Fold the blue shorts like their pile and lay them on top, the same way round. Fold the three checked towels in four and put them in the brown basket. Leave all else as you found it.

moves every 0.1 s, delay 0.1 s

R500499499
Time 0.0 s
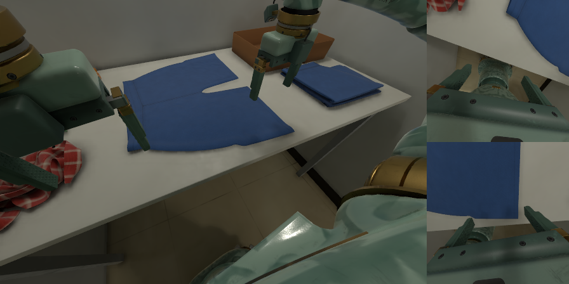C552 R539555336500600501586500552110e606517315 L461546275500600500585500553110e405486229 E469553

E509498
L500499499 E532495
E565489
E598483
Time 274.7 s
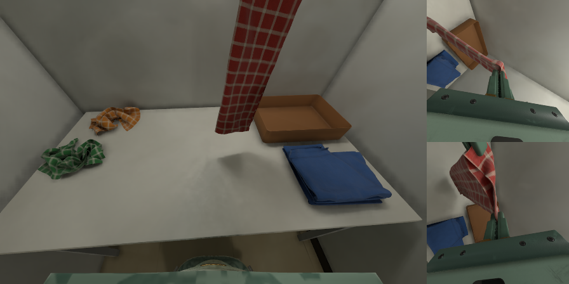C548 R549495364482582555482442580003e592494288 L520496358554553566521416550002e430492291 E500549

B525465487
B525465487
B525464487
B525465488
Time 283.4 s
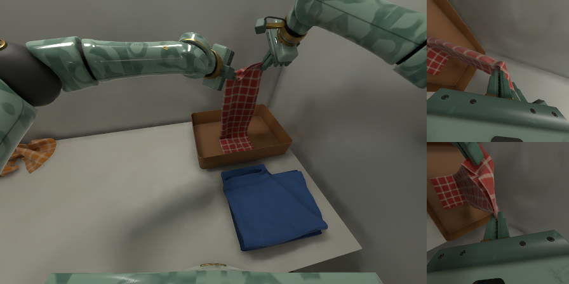C548 R544552387482581556482442579003e596525300 L516558380553548570533412535002e426525304 E500549

R495522520508500502500 L495521521505500501500e507515503
R496521519508500502500 L495521520504501501500
R496519518508500501500 L496520518504500501500
R496519518507500501500 L496519518504500501500
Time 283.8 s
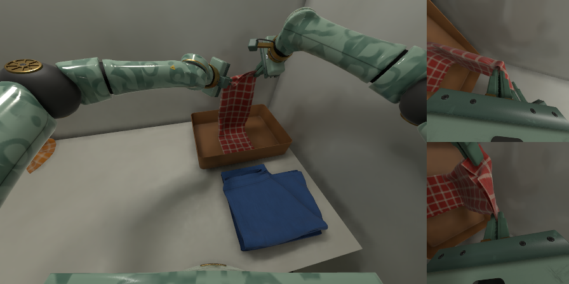C548 R542562396480574564484433573003e593532302 L514567389552544573536411529002e429532306 E500549

R496518518507500502500 L496518517504500501500
R496517517507500502500 L496517516503500501500
R496516515506500501500 L496517515503500501500
R496515514506500501500 L497515515503500501500
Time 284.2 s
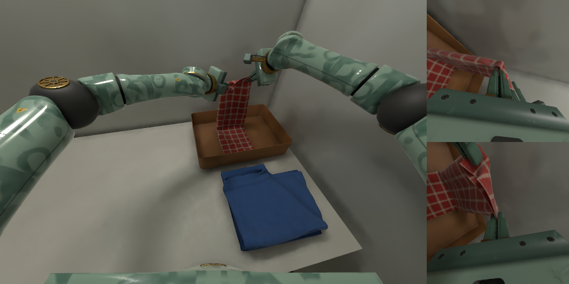C548 R540570404478568570485426566003e590539304 L512576397552541575537410524002e433539306 E500549

R497514513506501501500 L497515514503500501500
R497513512505501501500 L498513513503500501500
R497513511505500501500 L497513512503500501500
R497512512505500501500 L497512512503500501500
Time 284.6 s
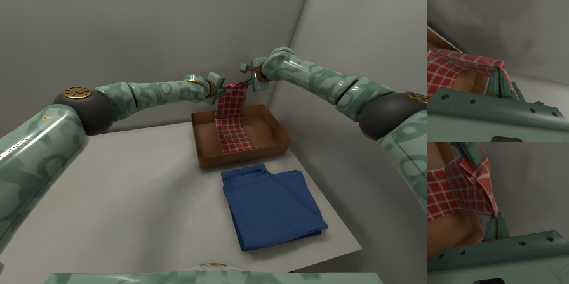C548 R538577410478562575486422560003e586544305 L511583403551539576539410520002e438544307 E500549

R498511510504500501500 L498511511
R499506506503500501500 L498507506
L499501502501500500500
hold
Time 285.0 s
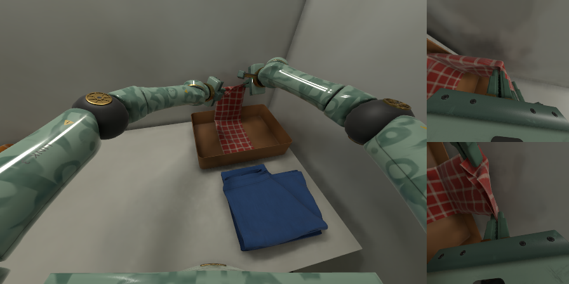C548 R538582414477557579487418556003e582548305 L510587407551538577539410518002e444546306 E500549

hold
L500499499
hold
hold
